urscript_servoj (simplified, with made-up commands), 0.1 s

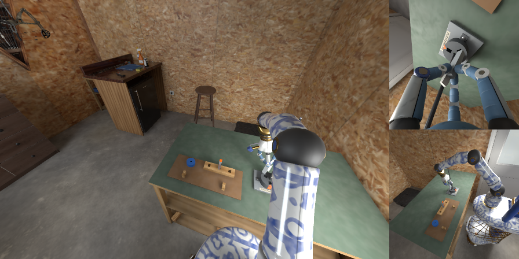R joints -7 37 -5 81 -16 75 10, 544 -52 977, -19 -32 -93, 98 -7 -18, 9, tips 0 -14 146, 8 5 144, -12 7 146. Torso joints 523. Base. Camera 21 179 1558, 72 25 -64, 33 -94 0
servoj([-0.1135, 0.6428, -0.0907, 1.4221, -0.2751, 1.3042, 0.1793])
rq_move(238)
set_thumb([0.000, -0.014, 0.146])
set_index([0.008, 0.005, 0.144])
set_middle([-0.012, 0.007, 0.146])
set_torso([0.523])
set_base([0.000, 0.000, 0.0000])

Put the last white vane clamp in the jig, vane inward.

servoj([-0.0917, 0.6445, -0.0937, 1.4466, -0.2835, 1.2603, 0.1517])
rq_move(255)
set_thumb([0.000, -0.007, 0.142])
set_index([0.004, 0.004, 0.142])
set_middle([-0.003, -0.002, 0.139])
set_base([0.000, 0.000, 0.0002])
